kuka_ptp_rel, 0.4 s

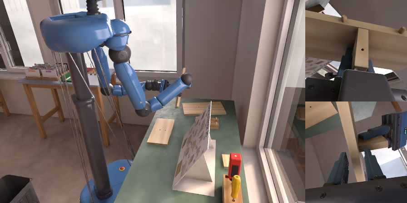R joints 6 9 112 53 -95 -39, 538 -84 1015, 32 76 -56, -83 52 23, 34. L joints -11 -5 98 90 -41 39, 533 -25 979, 61 -79 4, 46 39 80, 19. Torso joints 695. Base. Camera -265 -1304 1648, 38 81 -46, 89 -45 -6

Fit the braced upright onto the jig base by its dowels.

R: PTP_REL {A1 -0.73, A2 0.01, A3 -0.73, A4 -0.38, A5 0.85, A6 -0.16}
R: GRIP(0.0)
L: GRIP(0.0)
